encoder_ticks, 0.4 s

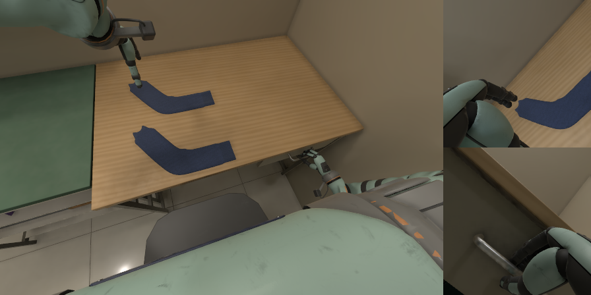R joints -3 78 -72 88 -72 -86 -157, 266 -480 697, 68 13 -73, 73 -3 68, 10, tips 13 27 105, 18 48 105, 4 50 105. L joints 116 55 -87 113 101 -90 114, 507 66 1063, 0 0 -100, -100 0 0, 81, tips 13 10 103, 18 -89 104, 3 -89 105. Torso joints 220. Base. Head -17 56. Camera 136 -23 1321, 40 -16 -90, -29 -96 4
2018,2935,1231,3049,1228,1069,259,10,13,27,105,18,48,105,4,50,105,3369,2677,1057,3334,3192,1023,3341,81,13,10,103,18,-89,104,3,-89,105,220,0,0,2048,1853,2686

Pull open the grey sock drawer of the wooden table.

2017,2935,1231,3049,1228,1069,259,0,13,35,105,18,45,106,4,43,105,3369,2677,1057,3334,3192,1023,3341,81,13,10,103,18,-89,104,3,-89,105,220,0,0,2048,1853,2686
